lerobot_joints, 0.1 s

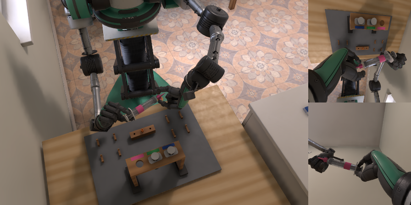R joints 41 -2 -2 63 151 -67 -126, 633 -63 289, 57 74 35, -28 -23 93, 3, tips 14 35 124, 16 61 125, 7 45 63, -10 43 56, -21 38 54. L joints 99 21 -66 50 106 -102 83, 582 52 294, -50 -77 -40, -41 -20 89, 16, tips 15 -25 124, 15 -69 125, 7 -43 74, -10 -40 66, -22 -39 60. Torso joints 230. Base. Camera 1027 -22 1000, -52 6 -85, 17 98 -3
{"right_j1.pos": 41.1, "right_j2.pos": -2.1, "right_j3.pos": -2.1, "right_j4.pos": 63.1, "right_j5.pos": 150.8, "right_j6.pos": -66.7, "right_j7.pos": -125.5, "right_grip.pos": 3, "right_thumb_x.pos": 14.1, "right_thumb_y.pos": 35.1, "right_thumb_z.pos": 123.8, "right_index_x.pos": 16.2, "right_index_y.pos": 61.4, "right_index_z.pos": 125.1, "right_middle_x.pos": 6.5, "right_middle_y.pos": 45.2, "right_middle_z.pos": 63.3, "right_ring_x.pos": -10.4, "right_ring_y.pos": 42.6, "right_ring_z.pos": 56.4, "right_little_x.pos": -20.7, "right_little_y.pos": 38.3, "right_little_z.pos": 53.9, "left_j1.pos": 99.0, "left_j2.pos": 21.4, "left_j3.pos": -66.2, "left_j4.pos": 50.2, "left_j5.pos": 106.0, "left_j6.pos": -101.6, "left_j7.pos": 82.8, "left_grip.pos": 17, "left_thumb_x.pos": 15.1, "left_thumb_y.pos": -24.8, "left_thumb_z.pos": 124.1, "left_index_x.pos": 15.0, "left_index_y.pos": -69.1, "left_index_z.pos": 124.9, "left_middle_x.pos": 6.6, "left_middle_y.pos": -43.2, "left_middle_z.pos": 74.3, "left_ring_x.pos": -9.8, "left_ring_y.pos": -40.2, "left_ring_z.pos": 66.0, "left_little_x.pos": -21.7, "left_little_y.pos": -38.9, "left_little_z.pos": 59.7, "t1.pos": 230.0, "forward.pos": 0.0, "left.pos": 0.0, "turn_left.pos": 0.0}

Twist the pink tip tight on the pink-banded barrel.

{"right_j1.pos": 41.1, "right_j2.pos": -2.1, "right_j3.pos": -2.1, "right_j4.pos": 63.1, "right_j5.pos": 150.8, "right_j6.pos": -66.7, "right_j7.pos": -125.5, "right_grip.pos": 0, "right_thumb_x.pos": 20.2, "right_thumb_y.pos": 68.8, "right_thumb_z.pos": 107.0, "right_index_x.pos": 22.8, "right_index_y.pos": 26.7, "right_index_z.pos": 106.6, "right_middle_x.pos": 6.5, "right_middle_y.pos": 44.8, "right_middle_z.pos": 63.7, "right_ring_x.pos": -10.2, "right_ring_y.pos": 42.4, "right_ring_z.pos": 56.2, "right_little_x.pos": -19.9, "right_little_y.pos": 38.4, "right_little_z.pos": 54.3, "left_j1.pos": 98.7, "left_j2.pos": 20.0, "left_j3.pos": -65.6, "left_j4.pos": 46.3, "left_j5.pos": 107.2, "left_j6.pos": -103.0, "left_j7.pos": 80.4, "left_grip.pos": 11, "left_thumb_x.pos": 15.1, "left_thumb_y.pos": -28.7, "left_thumb_z.pos": 124.1, "left_index_x.pos": 15.0, "left_index_y.pos": -66.2, "left_index_z.pos": 124.9, "left_middle_x.pos": 6.5, "left_middle_y.pos": -43.3, "left_middle_z.pos": 74.5, "left_ring_x.pos": -9.9, "left_ring_y.pos": -40.2, "left_ring_z.pos": 65.4, "left_little_x.pos": -21.5, "left_little_y.pos": -39.0, "left_little_z.pos": 59.8, "t1.pos": 230.0, "forward.pos": 0.0, "left.pos": -0.1, "turn_left.pos": 0.0}
